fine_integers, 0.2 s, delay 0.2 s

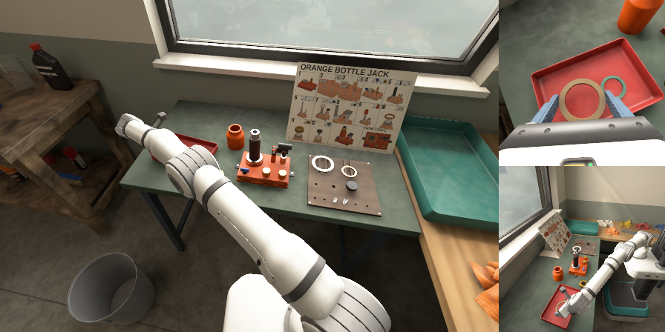R 642 520 35, 45 -30 -84, -56 -83 0, 87. Base. Camera 2 156 684, 65 5 -75, 8 -100 0
64168,52018,3532,27372,-8346,8157,8674,0,0,0

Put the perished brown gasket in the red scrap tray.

64292,52418,1245,27403,-8341,8196,7471,-3,2,-2
